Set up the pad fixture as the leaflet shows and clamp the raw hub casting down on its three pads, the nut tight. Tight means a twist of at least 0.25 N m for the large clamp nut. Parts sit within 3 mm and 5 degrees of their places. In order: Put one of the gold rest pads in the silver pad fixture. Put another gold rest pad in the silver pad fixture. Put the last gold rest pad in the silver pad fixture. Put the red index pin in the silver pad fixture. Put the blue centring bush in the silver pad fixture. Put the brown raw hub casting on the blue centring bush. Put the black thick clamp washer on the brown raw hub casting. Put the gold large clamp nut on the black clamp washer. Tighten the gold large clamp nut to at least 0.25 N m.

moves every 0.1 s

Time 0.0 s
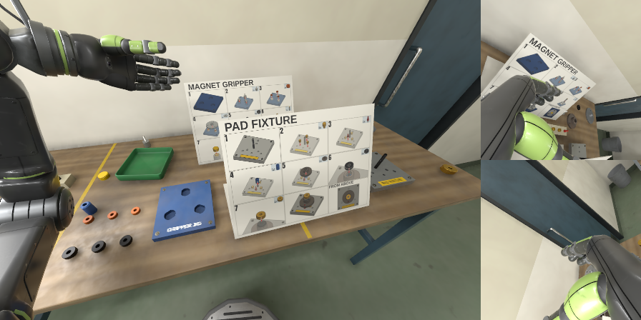C541 R587478322485506599598512514096t515488623i521606624m504606625r487607622l472604602e618510227 L464515341598506516517459411096t515512623i521394624m504394625r487393622l472396602e399573293 E496541

R499499499 L499499499
R499497499 L499497499
R499491499e500492500 L499491499e500492500
R500483499e501484500 L500483499e500484500
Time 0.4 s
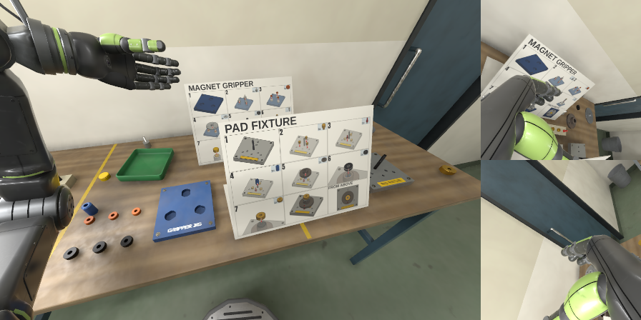C541 R587478322485506599598512514096t515488623i521606624m504606625r487607622l472604602e618511227 L463515341598506516517459411096t515512623i521394624m504394625r487393622l472396602e399574293 E496541

R500476499e500478500 L500476499e500478500
R499473499e498476500 L500473500e501474502
R499475499e498477500 L499476499e501477501
R499478499e500479500 L499478499e500479500
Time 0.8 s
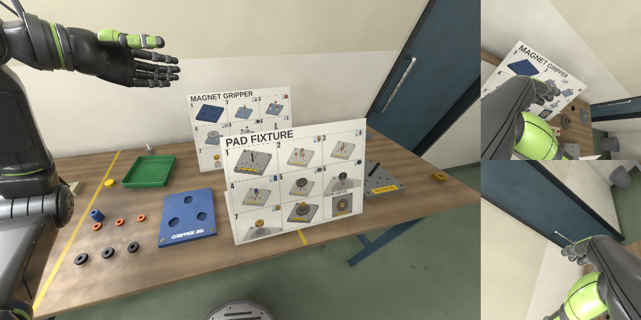C541 R587477322485506599598512514096t515488623i521606624m504606625r487607622l472604602e617510227 L463514341598506516517459411096t515512623i521394624m504394625r487393622l472396602e399573294 E496541

R499479499e500480500 L499479499e500480499
R500479499e500480500 L500479499e500480500
R500479499e500480500 L500480499e500480500
R500480498e501481500 L500481499e499481499
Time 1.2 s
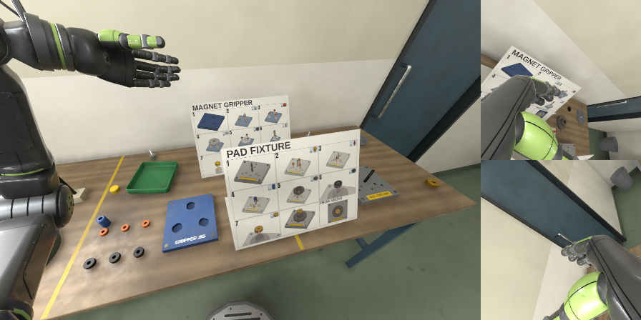C541 R587477322485506599598512514096t515488623i521606624m504606625r487607622l472604602e617510227 L464514341598506516517459411096t515512623i521394624m504394625r487393622l472396602e399572293 E496541

R499485498e503483500 L499485498e499486497
hold
R499498499
hold
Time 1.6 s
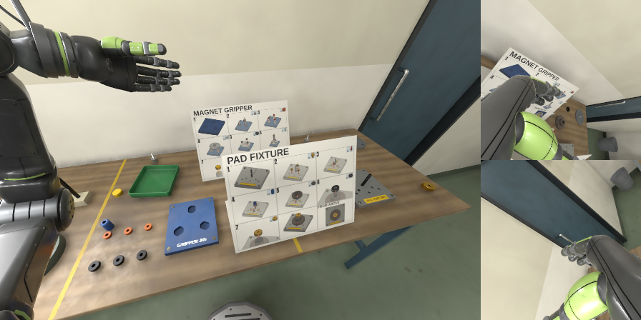C541 R587479322485506599598512514096t515488623i521606624m504606625r487607622l472604602e618510227 L463516341598506516517459411096t515512623i521394624m504394625r487393622l472396602e399573292 E496541

hold
hold
hold
B499496501
B498490502
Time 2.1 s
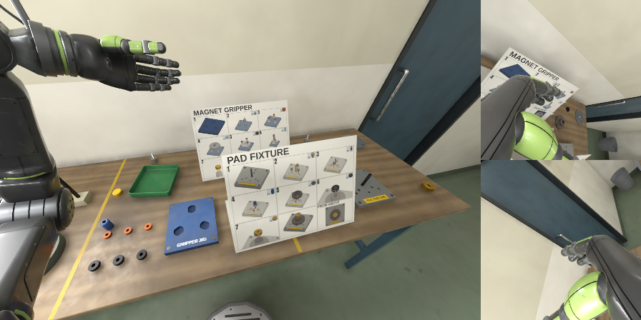C541 R587478322485506599598512514096t515488623i521606624m504606625r487607622l472604602e619510227 L464516341599506516517459411096t515512623i521394624m504394625r487393622l472396602e400573293 E496541

B497482504
B495474506
B494466508
B493459509
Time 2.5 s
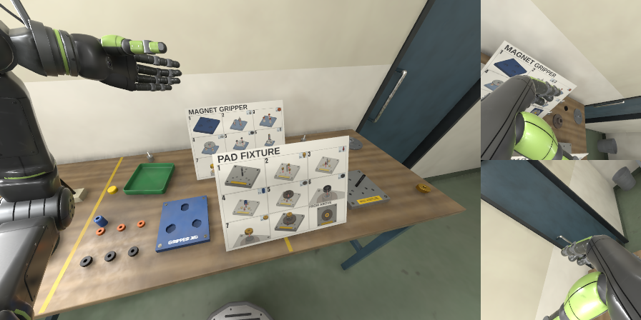C541 R587478321485506599598512514096t515488623i521606624m504606625r487607622l472604602e620510227 L464516341599506516517459411096t515512623i521394624m504394625r487393622l472396602e400573293 E496541

B492454510
B491449512
B490445513
B489442513
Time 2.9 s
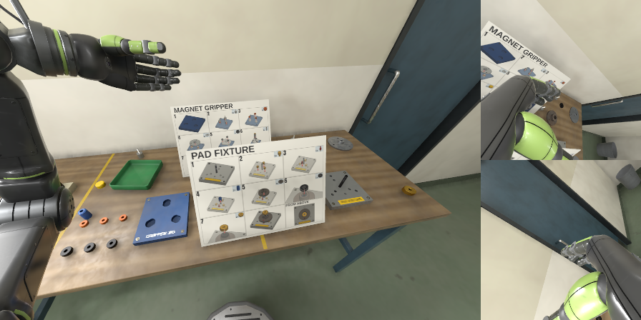C541 R587478322485506599598512514096t515488623i521606624m504606625r487607622l472604602e619510227 L463516341598506516517459411096t515512623i521394624m504394625r487393622l472396602e400573293 E496541

L502498499 B489441513
B490439514
B490439514
B489440513
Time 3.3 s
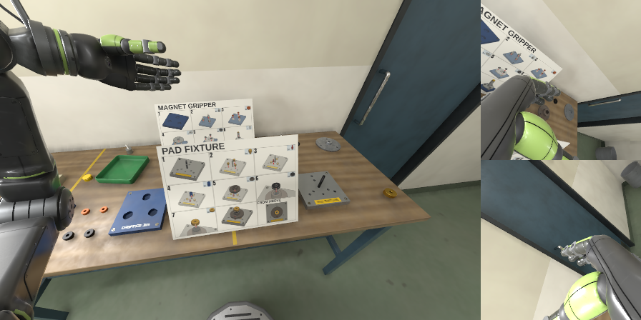C541 R587478322485506599598512514096t515488623i521606624m504606625r487607622l472604602e618510227 L463515341598506516517459411096t515512623i521394624m504394625r487393622l472396602e399573293 E496541

B490442513
B491446513
B491451511
B491456510
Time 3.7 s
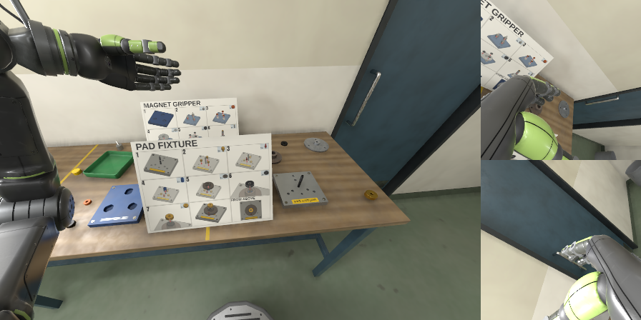C541 R587479322485506599598513514096t515488623i521606624m504606625r487607622l472604602e619510227 L463515341598507516517459411096t515512623i521394624m504394625r487393622l472396602e400573292 E496541

B493461509
B494468507
B495475505
B497483504
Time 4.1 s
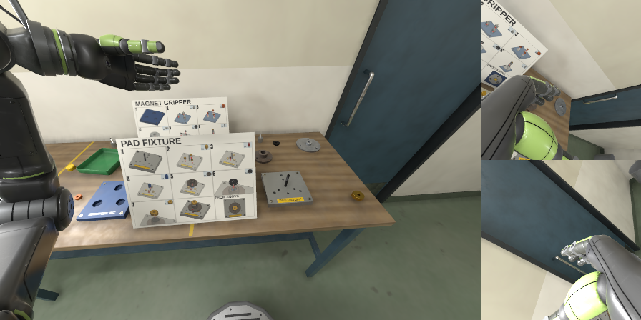C541 R586479322485506599598513514096t515488623i521606624m504606625r487607622l472604602e616509227 L463515341598506516517459411096t515512623i521394624m504394625r487393622l472396602e398573293 E496541

B499491502
hold
hold
hold
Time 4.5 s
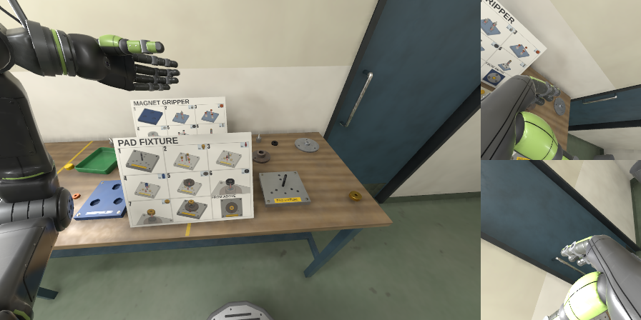C541 R586478322485506599598512515096t515488623i521606624m504606625r487607622l472604602e617509227 L463515341598506516517459411096t515512623i521394624m504394625r487393622l472396602e399573292 E496541

hold
hold
hold
hold
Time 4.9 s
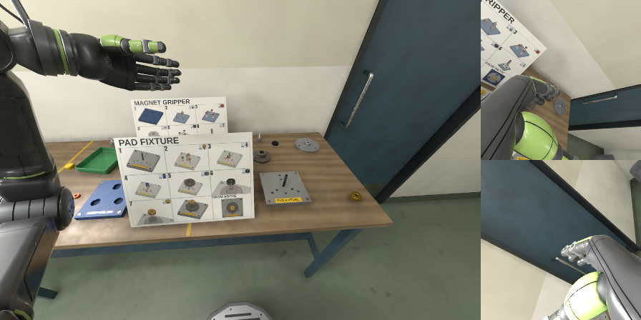C541 R587478322485506599598512514096t515488623i521606624m504606625r487607622l472604602e618510227 L464515341598506516517459411096t515512623i521394624m504394625r487393622l472396602e399573293 E496541

hold
hold
hold
E508501
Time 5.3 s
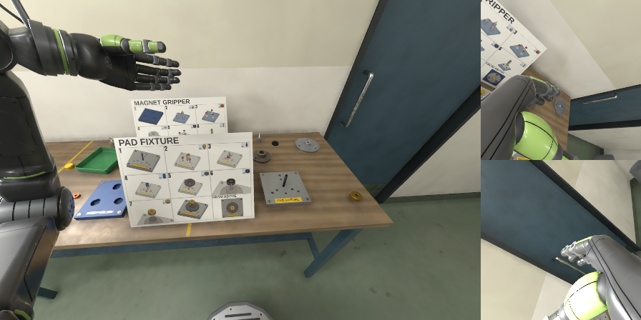C541 R587478322485506599598512514096t515488623i521606624m504606625r487607622l472604602e618510227 L464515341598506516517459411096t515512623i521394624m504394625r487393622l472396602e399573293 E496541

E528504
E549508
E556509
E542507
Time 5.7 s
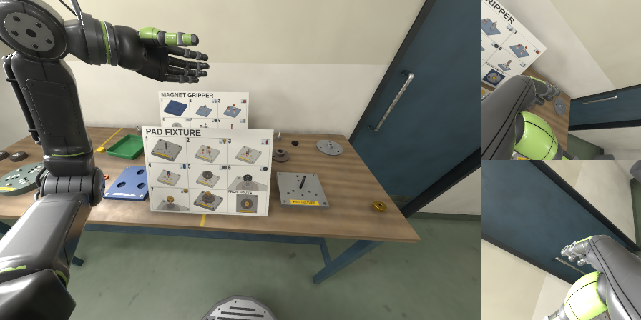C543 R598478310498506600599512502096t515488623i521606624m504606625r487607622l472604602e617509212 L478515345600506503506459409096t515512623i521394624m504394625r487393622l472396602e408572305 E504542

hold
hold
hold
hold
hold
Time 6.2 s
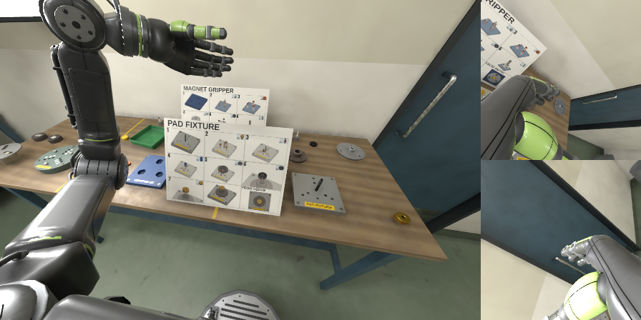C544 R606478299509506599599512491096t515488623i521606624m504606625r487607622l472604602e614509199 L491515347599506492496459409096t515512623i521394624m504394625r487393622l472396602e417572315 E510544

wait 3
R498501500500499502500
R498505501499497504500
R497507503499495505500e503504499
R495509504499493507500e503505498
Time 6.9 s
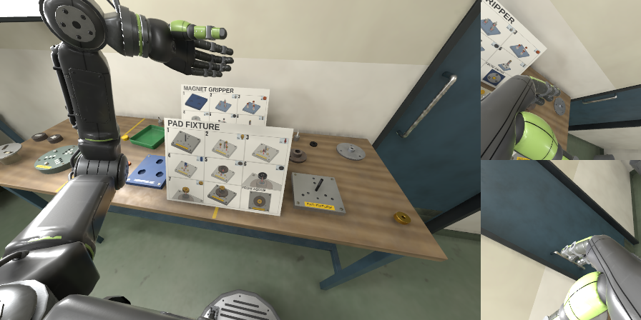C544 R606479299505507600598516494096t515488623i521606624m504606625r487607622l472604602e615510199 L491515347599506492495459409096t515512623i521394624m504394625r487393622l472396602e417572315 E510544

R493512505498492509500e504506499
R492515506497490512500e505508500
R489515506498489514500e506509500
R486515506498487516500e507510500
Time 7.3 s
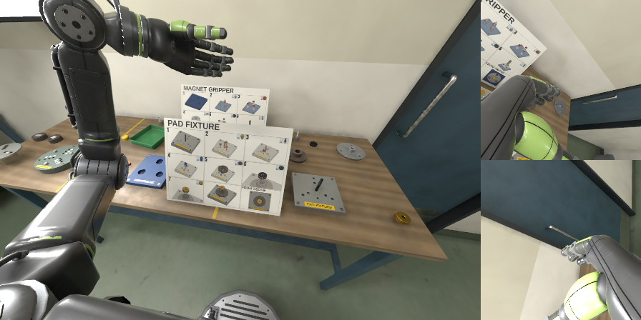C544 R602486303488509599594534508096t515488623i521606624m504606625r487607622l472604602e617513199 L491515347599506492495459409096t515512623i521394624m504394625r487393622l472396602e417572315 E510544

R483516506498486518500e507511500
R481515505499485520500e508513500
R477512504500483522500e509515501
R475509502500482525500e509516502
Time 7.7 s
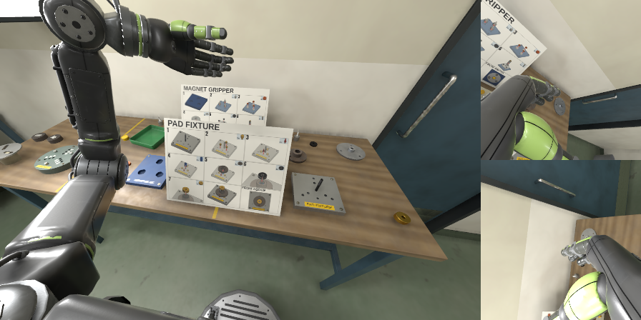C544 R593493306464503593575560527096t515488623i521606624m504606625r487607622l472604602e620519199 L491515347599506492495459409096t515512623i521394624m504394625r487393622l472396602e417572315 E510544

R474505500500482527500e509516502
R473499498501481530500e509517503
R474493496502481532500e509518504
R476487494503482534500e510520505
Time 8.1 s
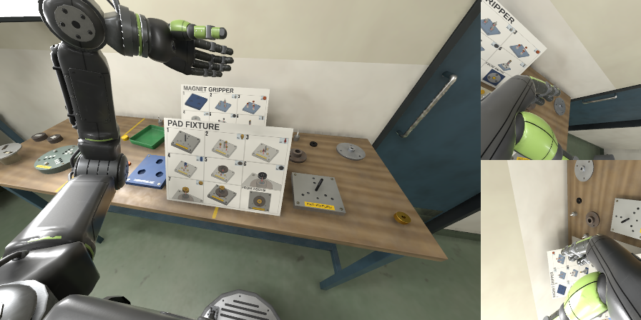C544 R581492305443480579531584544096t515488623i521606624m504606625r487607622l472604602e624525200 L491514347599506492495459409096t515512623i521394624m504394625r487393622l472396602e417572315 E510544

R480481491503482536500e510521506
R486476490502482539500e509520508
R494472490502483541500e509522509
R502470491501484542500e508521509
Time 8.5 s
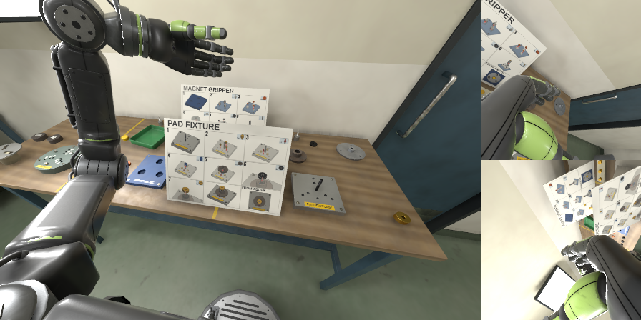C544 R575481301447443563468582548096t515488623i521606624m504606625r487607622l472604602e628534203 L491515347599506492495459409096t515512623i521394624m504394625r487393622l472396602e417572315 E510544

R511469492500485543500e508523509
R520470495498486544500e507521512
R527474499497487545500e507523513
R533480504495488545500e506523514
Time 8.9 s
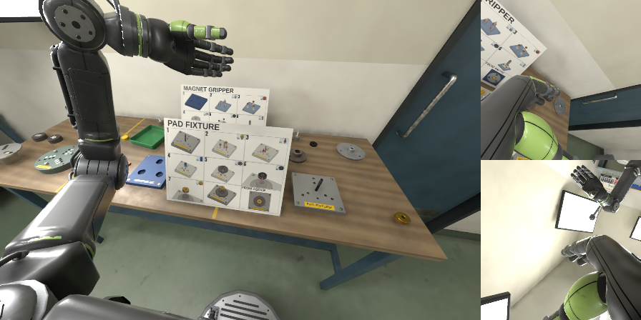C544 R586468299482419557416542534096t515488623i521606624m504606625r487607622l472604602e631543208 L491515347599506492495459409096t515512623i521394624m504394625r487393622l472396602e417572315 E510544

R538488510492488544500e505522515
R541497516489488544500
R541506521487488544500
R538515526485488543500
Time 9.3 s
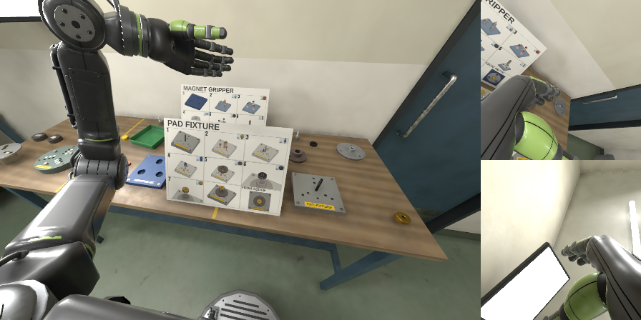C544 R606467307523432569403482515096t515488623i521606624m504606625r487607622l472604602e633552214 L491514347599506492496459409096t515512623i521394624m504394625r487393622l472396602e417572315 E510544

R533525532482488541500
R529536537478487541500
R523546540475487541500e500516516
R516555542473486540500e499517520
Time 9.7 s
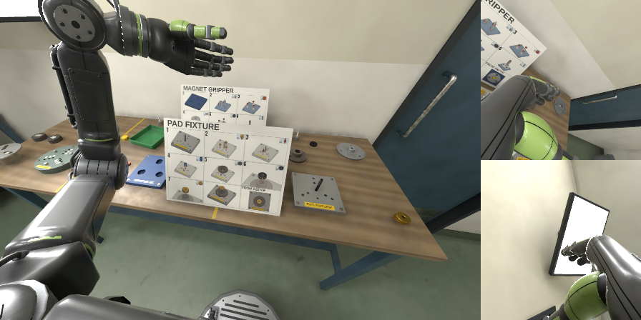C544 R620485324538479590430430513096t515488623i521606624m504606625r487607622l472604602e633560221 L491515347599506492495459409096t515512623i521394624m504394625r487393622l472396602e417572315 E510544

R508565542470486539500e499516518
R500573539467486539500e498515518
R492577532465486539500
R484578525464487538500
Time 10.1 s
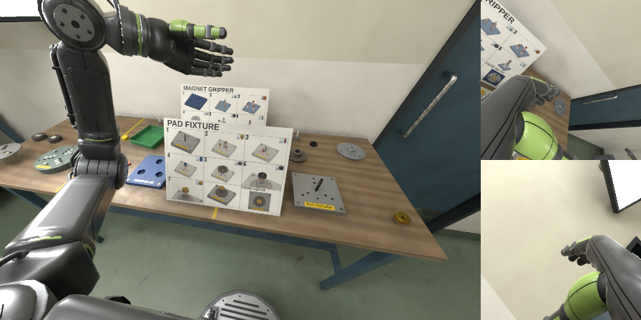C544 R621519341511540591474413541096t515488623i521606624m504606625r487607622l472604602e632566228 L491514347599506492495459409096t515512623i521394624m504394625r487393622l472396602e417572315 E510544

R478577517464488535500
R474570508465489532500
R472562500467490528500e497507512
R472554494469491525500e497507511
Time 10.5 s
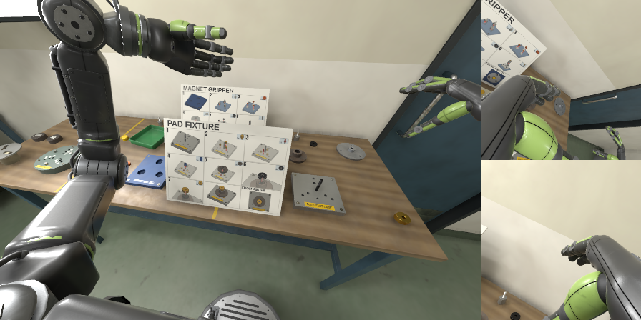C544 R608552345467575557502440580096t515488623i521606624m504606625r487607622l472604602e631571234 L491515347599506492496459409096t515512623i521394624m504394625r487393622l472396602e417572315 E510544

R473545490472492522500e497507510
R475537488474493519500e497506510
R478529488477493516500e497504510
R480523488481494513500
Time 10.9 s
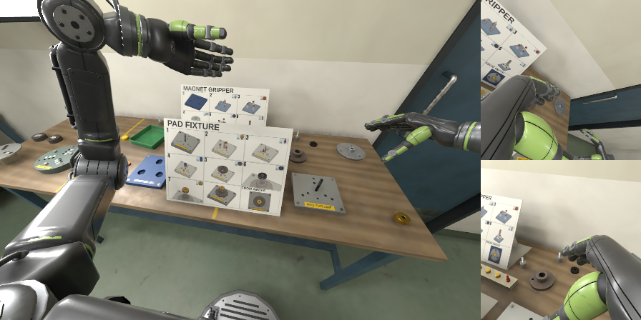C544 R598569340441577525506473596096t515488623i521606624m504606625r487607622l472604602e630573237 L491515347599506492496459409096t515512623i521394624m504394625r487393622l472396602e417572315 E510544

R483518488484495510500
R487513489487496508500
R490508492490497506500
R493505494493498504500
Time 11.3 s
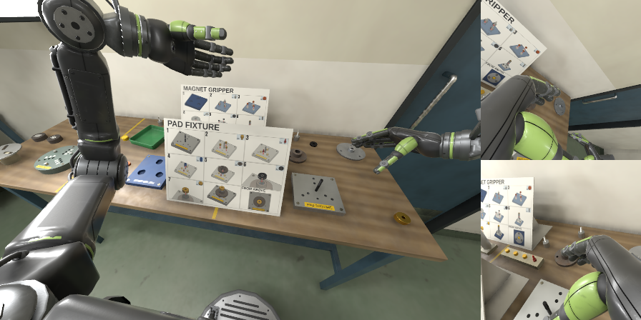C544 R590577334428569503501497600096t515488623i521606624m504606625r487607622l472604602e629575239 L491515347599506492495459409096t515512623i521394624m504394625r487393622l472396602e417572315 E510544

hold
hold
R499499499
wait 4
R498498498
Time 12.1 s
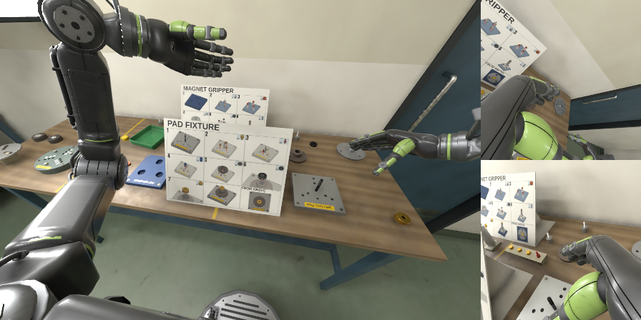C544 R590577334427568500500500600096t515488623i521606624m504606625r487607622l472604602e629575239 L491515347599506492496459409096t515512623i521394624m504394625r487393622l472396602e417572315 E510544

hold
hold
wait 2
Ri498500500m500487500r500495501
R499498499i496500500m500461491r500472499l501485506
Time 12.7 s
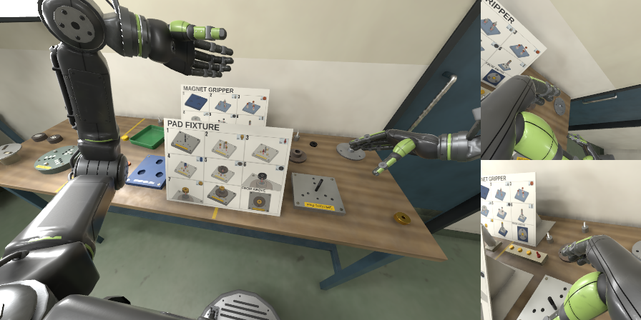C544 R589577334427568500500500600096t515488623i521606624m504604625r487606622l472604602e629575239 L491515347599506492495459409096t515512623i521394624m504394625r487393622l472396602e417572315 E510544

Ri495500500m501443468r501440477l505454502
Rm502453454r502441452l507437478
Ri498500500m502477460r505466447l506452454
Rr503492467l504481457
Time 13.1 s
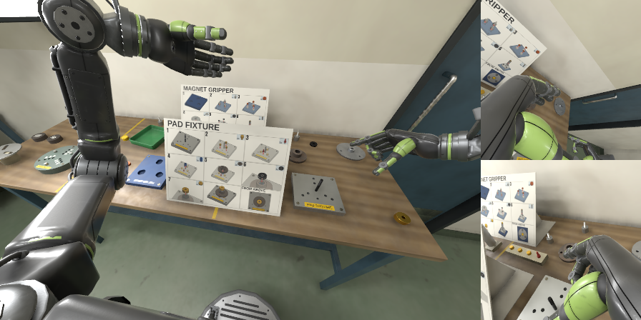C544 R589577334427568500500500600071t515488623i516604624m506544582r490540579l478540583e629575239 L491515347599506492495459409096t515512623i521394624m504394625r487393622l472396602e417572315 E510544

Rm501499493r500500489l500499478
Rr500500498l501500496
R498500500500499500500t500509501i500491501m500500499r499500499l501501498
R495501503500498500500t500512501i500489501
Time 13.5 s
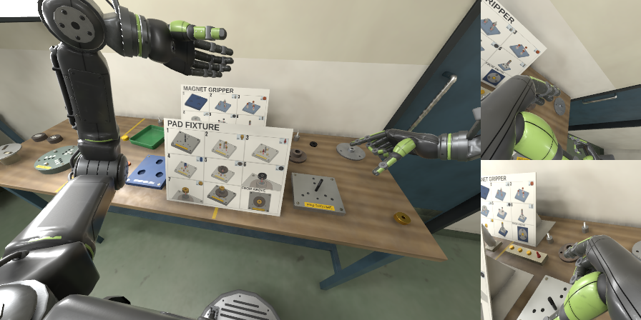C544 R589577334427568500500500600071t515488623i516605624m507543575r490540567l479538562e629575240 L491515347599506492495459409096t515512623i521394624m504394625r487393622l472396602e417572315 E510544

R490504507501497500500t500514501i500486501l500501498
R484509513501496500500t500512500i500487500l500500499
R479515519501496500500t500513500i500486500
R473521524501496500500t500513500i500488500
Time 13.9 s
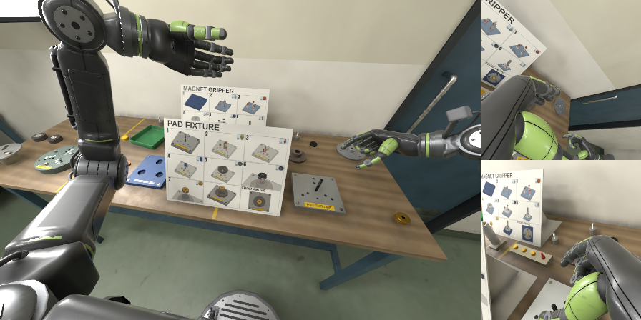C544 R583582340427568496494499600043t515507624i516585625m506544574r490540566l479539560e626579247 L491515347599506492496459409096t515512623i521394624m504394625r487393622l472396602e417572315 E510544

R469524527501497500500t500512500i500488500
R466524528501497500500t500510500i500488500
R466523529501498500500t500509500i500495500
R466523529501498500500t500507500i500496500
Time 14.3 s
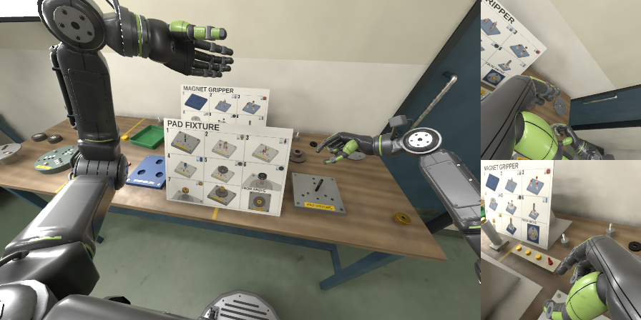C544 R570593352427568493489498599022t515520624i516571625m506544574r490540566l479539560e617586260 L491515346599506492496459409096t515512623i521394624m504394625r487393622l472396602e417572315 E510544

R466523530t500505499i500493499m500500499r500500499l500500499e476508529
R466522530501499499500t500501500i499498500m499500500l500500499
R467521530502499499500t501509498i501492498m500500499
R466522530502498500500t500500501i500502500m500500501l500500501
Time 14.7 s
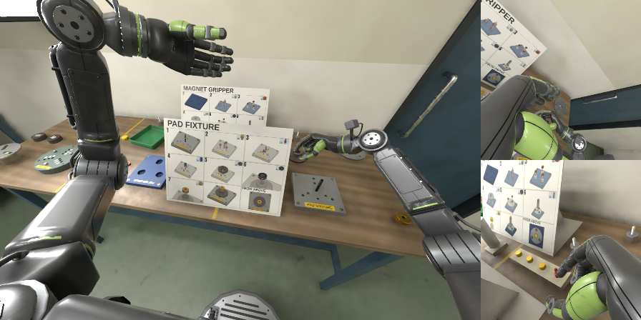C544 R557602364427568492487498599016t515524624i515568625m506544574r490540566l478539559e606589273 L491515346599506492496459409096t515512623i521394624m504394625r487393622l472396602e417572315 E510544

R467523530501498500500t500506499i500493499m500500499l501500500
R470521528501498500500t499496501i499504501m500500501r500500501
R473519524501498500500
R478516520501498500500
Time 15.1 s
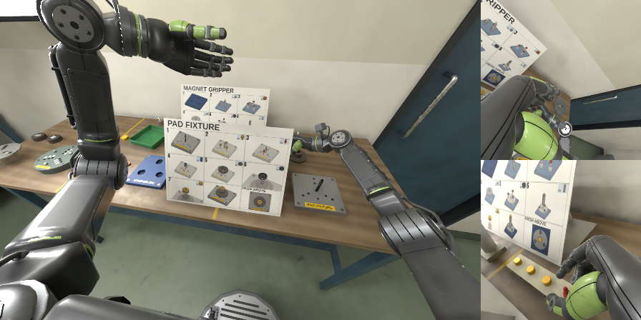C544 R544612377427568490482496598012t515527624i515566625m506543574r490540566l479539559e590589285 L491515346600506492496459409096t515512623i521394624m504394625r487393622l472396602e417572314 E510544

R483512516501498500500
R488508511501498499500
R493505506501499499500
R497501502501500500500
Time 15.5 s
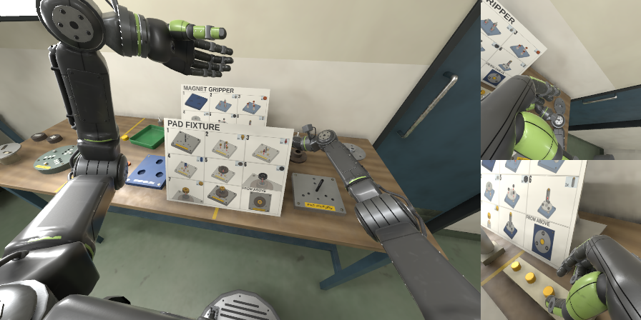C544 R537618384428568487479495598016t515525624i515569625m506544575r490540566l479539559e580586291 L491515346600506492495459409096t515512623i521394624m504394625r487393622l472396602e417572314 E510544

R500499499
hold
hold
hold
hold
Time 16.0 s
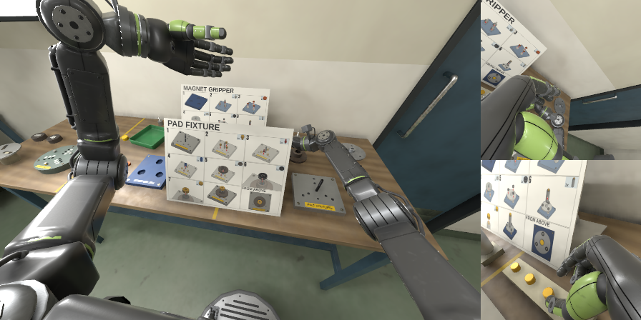C544 R536618385428568488479495598016t515525624i515569625m506544575r490540566l479539559e579586291 L491515346600506492495459409096t515512623i521394624m504394625r487393622l472396602e417572314 E510544

R501499497
hold
hold
R501498498
hold
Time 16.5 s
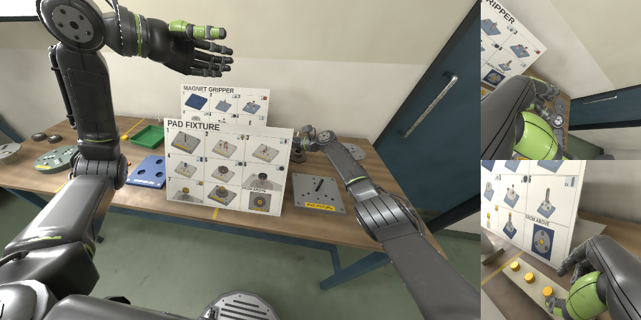C544 R537618384428568488479495598016t515525624i515569625m506544575r490540566l479539559e580586291 L491515346600506492495459409096t515512623i521394624m504394625r487393622l472396602e417572314 E510544

R500499498
R495504499
R489510500
R487513499
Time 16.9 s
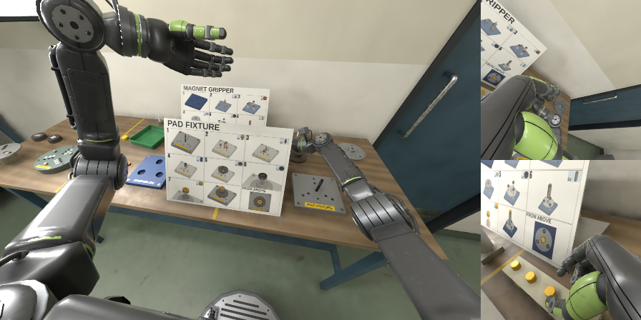C544 R534621385428568488479495598016t515525624i515569625m506544575r490540566l479539559e578587292 L491515346599506492495459409096t515512623i521394624m504394625r487393622l472396602e417572314 E510544

R489512497
R494508497
R498504498
R500501498
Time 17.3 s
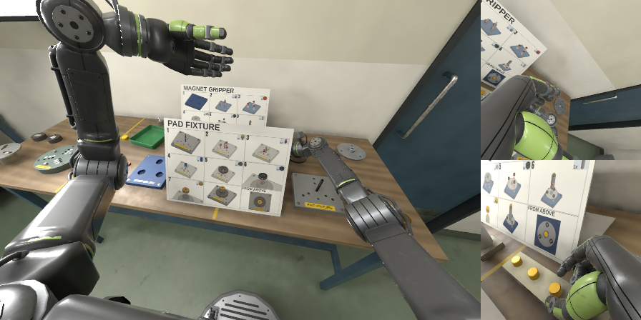C544 R531625385428568488479495598016t515525624i515569625m506544575r490540566l479539559e575588292 L491515346600506492495459409096t515512623i521394624m504394625r487393622l472396602e417572314 E510544

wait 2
Rt500505500i500498500
Rt500506500i500496500
Rt500506500
Rt500505500i500496500
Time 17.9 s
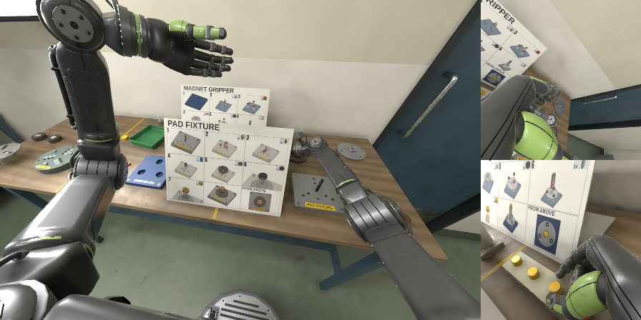C544 R531625384428568488479495598010t515529625i515565625m506544575r490540566l479539559e575589292 L491515346600506492495459409096t515512623i521394624m504394625r487393622l472396602e417572314 E510544

Rt499500500i500496500
Ri500496500
Ri500496500
Ri500496500
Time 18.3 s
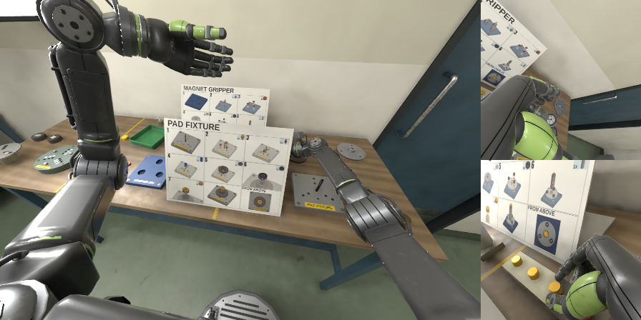C544 R531625385428568488479495598008t515529625i516561625m506544575r490540566l479539559e575589292 L491515346600506492495459409096t515512623i521394624m504394625r487393622l472396602e417572314 E510544

Ri501496500
R500499498i501495500
Rt500504499i500498499
Rt500509498i500495498m500500498r500501498l500500499
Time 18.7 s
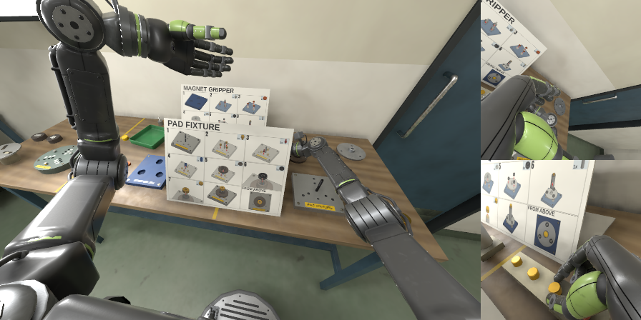C544 R531625385428568488479495598007t515529625i516558625m506544575r490540566l479539559e575589292 L491515346600506492495459409096t515512623i521394624m504394625r487393622l472396602e417572314 E510544

Rt501513497i501492497m500500497r500500497l500500497
R500497498t500509498i501494498
R500494498t500505499i500497499m500500497r500500497
R500489498m500500497r500500497l500500498
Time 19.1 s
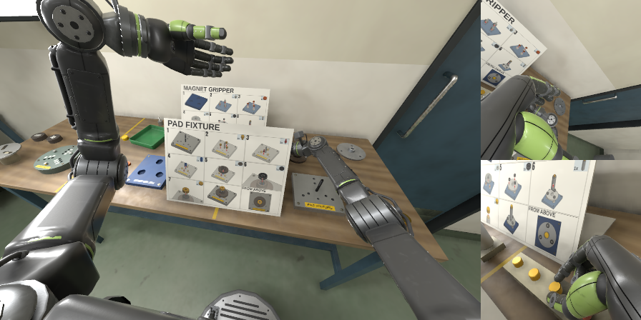C544 R531624384428568488479495598006t515530625i516559625m506544572r490540563l479539557e576589292 L491515346600506492495459409096t515512623i521394624m504394625r487393622l472396602e417572314 E510544

R501486498m500500497l500501498
R503486496500499500500t500505499i500496499m500500497r500501498
R505490494500498500500t500503499i500497499
R511491489500498500500t500500501i500502501m500500504r500500504l500499504
